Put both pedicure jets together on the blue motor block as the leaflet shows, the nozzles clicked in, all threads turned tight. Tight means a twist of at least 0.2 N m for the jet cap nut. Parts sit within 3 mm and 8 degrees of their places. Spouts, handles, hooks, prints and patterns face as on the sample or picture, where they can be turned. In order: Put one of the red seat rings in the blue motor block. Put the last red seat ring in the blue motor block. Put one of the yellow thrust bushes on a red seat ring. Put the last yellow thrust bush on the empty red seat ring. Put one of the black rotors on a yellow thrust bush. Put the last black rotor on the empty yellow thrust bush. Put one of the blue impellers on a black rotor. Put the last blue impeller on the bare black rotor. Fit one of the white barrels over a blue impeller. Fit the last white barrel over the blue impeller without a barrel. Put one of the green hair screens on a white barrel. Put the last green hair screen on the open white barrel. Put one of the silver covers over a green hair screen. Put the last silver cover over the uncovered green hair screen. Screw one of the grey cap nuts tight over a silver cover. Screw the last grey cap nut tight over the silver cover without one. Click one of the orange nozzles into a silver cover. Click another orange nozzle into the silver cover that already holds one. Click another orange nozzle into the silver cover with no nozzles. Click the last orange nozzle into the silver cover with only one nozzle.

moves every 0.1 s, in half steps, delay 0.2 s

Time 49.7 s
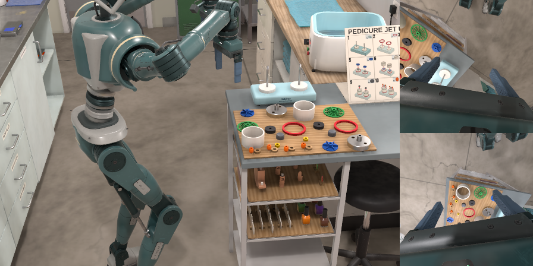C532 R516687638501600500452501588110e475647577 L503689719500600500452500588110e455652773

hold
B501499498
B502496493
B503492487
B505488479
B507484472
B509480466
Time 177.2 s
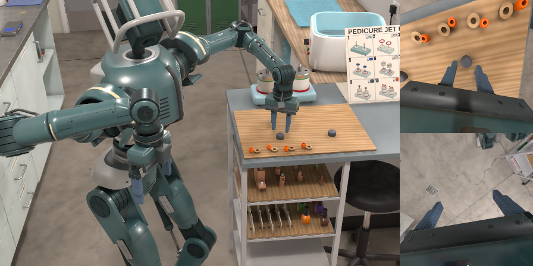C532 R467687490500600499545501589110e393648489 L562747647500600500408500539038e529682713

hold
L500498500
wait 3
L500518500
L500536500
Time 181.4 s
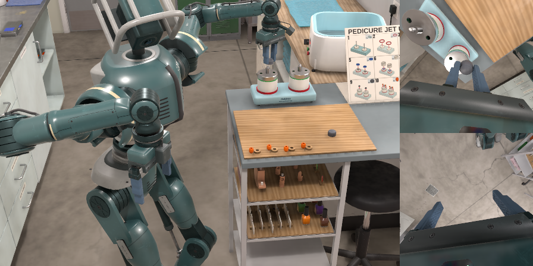C532 R467687490500600499545501589110e393648489 L557711717500600499425500434028e486670731

L499506517
hold
hold
hold
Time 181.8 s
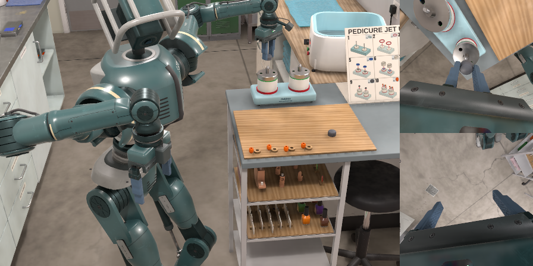C532 R467687490500600499545501589110e393648489 L557711724500600500429501429028e483670731

hold
L500516500
L500530500
L500532500
L500524500
L500520500
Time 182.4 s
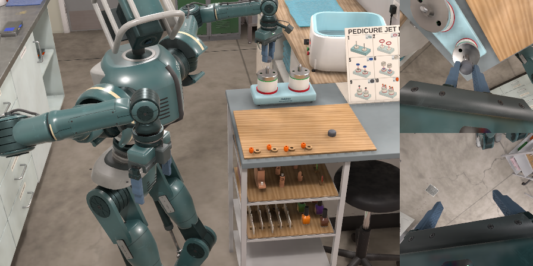C532 R467687490500600499545501589110e393648489 L557714724500600500429500429028e483670731

L500518500
L500516500
L500512500500506500500
L500508500500544500500
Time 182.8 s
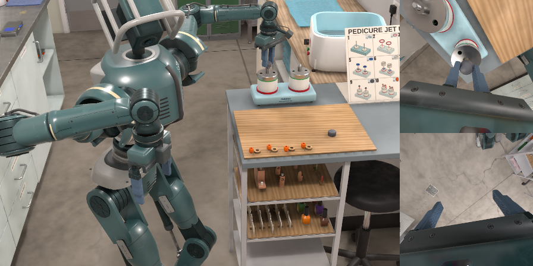C532 R467687490500600499545501589110e393648489 L557719724500600500429500429028e482670731

L500504500500586500500e498510501
L500504500500606500500
L500504500500610500500
L500504500500612500500
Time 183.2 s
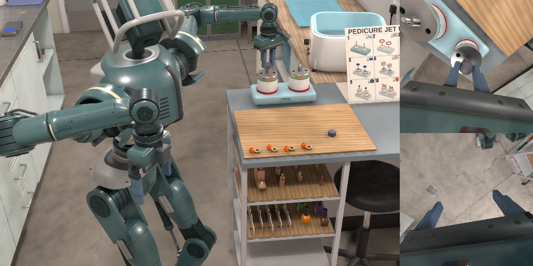C532 R467687490500600499545501589110e393647489 L557720724500600500407500463028e482671731

L500504500500612500500e500504500
L500504500500612500500
L500504500500612500500
L500504500500612500500e498508501
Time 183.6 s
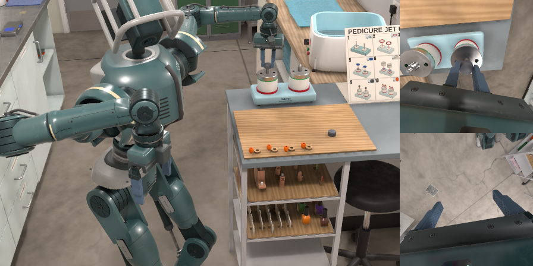C532 R467687490500600499545501589110e393648489 L557720724500600500409500541028e482672731

L500504500500612500500
L500504500500612500500
L500504500500612500500
L500504500500612500500e500506500
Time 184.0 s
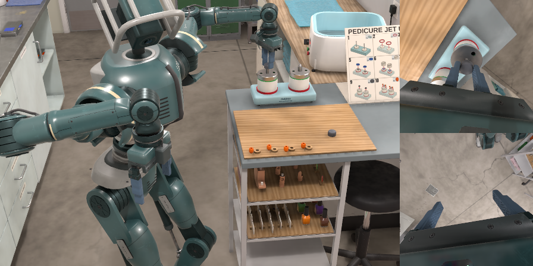C532 R467687490500600499545501589110e393647488 L557720724500600500467500594028e483672731

L500504500502610499500
L500504500502610499500
L500504500502612499500
L500502500502614499500e500504500
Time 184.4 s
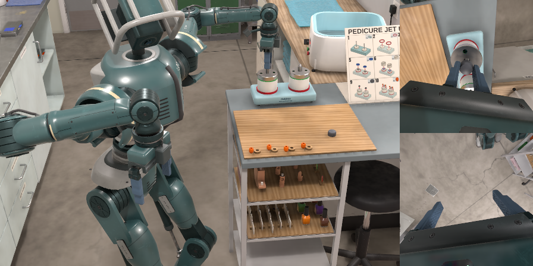C532 R467687490500600499545501589110e393648489 L557720724500600500545500589028e483673731

L500502500502612499500
L500502500500612500500
L500502500500612500500e498508501
L500502500502610499500
